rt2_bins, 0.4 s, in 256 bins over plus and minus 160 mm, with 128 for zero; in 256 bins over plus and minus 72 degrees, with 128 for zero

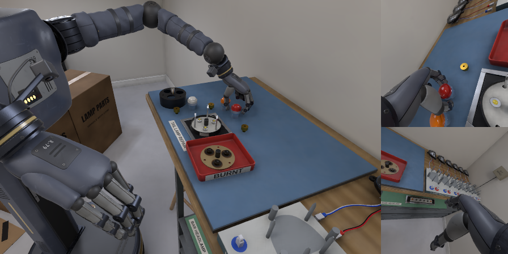R 430 -262 208, 0 0 -100, 100 0 0, 96, tips 15 -12 123, 21 106 124, 4 106 125, -13 107 122, -28 104 102. L 642 314 56, 0 0 -100, -99 13 0, 45, tips 15 -17 124, 24 -77 125, 6 -77 125, -10 -41 66, -21 -39 60. Base. Camera 595 -430 497, -14 79 -59, 98 18 1

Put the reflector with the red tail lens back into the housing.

0 128 128 128 128 128 128 0 128 128 128 128 128 128 128 128 128 128 128 128 128 128 128 128 128 128 128 128 128 160 128 124 128 128 131 128 128 132 128 128 128 128 128 128 128 128 128 128
